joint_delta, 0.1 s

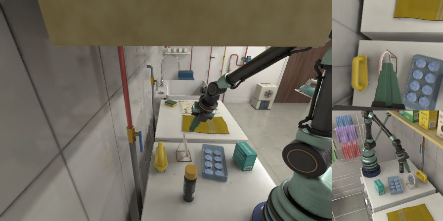R joints 8 0 131 24 -143, 402 -58 159, 42 -6 -91, -66 -71 -25, 0. Camera 49 400 536, 67 -58 -46, -66 -76 0

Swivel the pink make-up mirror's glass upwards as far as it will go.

R485544490473500500
